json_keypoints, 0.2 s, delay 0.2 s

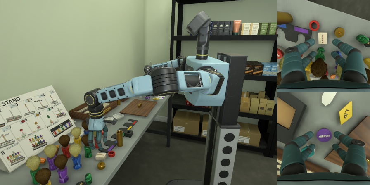R 353 -528 51, 0 0 -100, -28 96 0, 48, tips 19 -32 131, 19 32 131, -19 32 131, -19 -32 131. L 569 316 85, 0 0 -100, 8 100 0, 41, tips 19 29 131, 19 -29 131, -19 -29 131, -19 28 131. Base. Camera 346 1030 553, 5 -95 -30, -100 -5 -1
{"right": {"points": [352.4, -527.3, 170.5, 362.2, -560.0, 50.6, 343.0, -495.2, 50.4], "thumb": [18.6, -32.1, 131.3], "index": [18.6, 31.7, 130.7], "middle": [-18.6, 31.7, 130.7], "ring": [-18.6, -31.5, 130.9]}, "left": {"points": [569.3, 316.6, 204.7, 571.8, 346.4, 84.6, 566.7, 285.8, 84.9], "thumb": [18.6, 28.5, 131.1], "index": [18.6, -28.5, 131.1], "middle": [-18.6, -28.5, 131.1], "ring": [-18.6, 28.4, 131.1]}, "base": [0.0, 0.0, 0.000]}

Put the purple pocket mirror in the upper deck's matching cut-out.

{"right": {"points": [352.5, -527.0, 158.8, 362.3, -559.8, 38.9, 343.0, -494.7, 38.8], "thumb": [18.6, -32.7, 130.6], "index": [18.6, 31.4, 130.6], "middle": [-18.6, 31.4, 130.6], "ring": [-18.6, -31.7, 130.6]}, "left": {"points": [567.6, 313.1, 186.8, 570.3, 343.1, 66.7, 564.6, 282.1, 67.0], "thumb": [18.6, 27.9, 130.7], "index": [18.6, -28.4, 131.0], "middle": [-18.6, -28.4, 131.0], "ring": [-18.6, 28.8, 131.4]}}
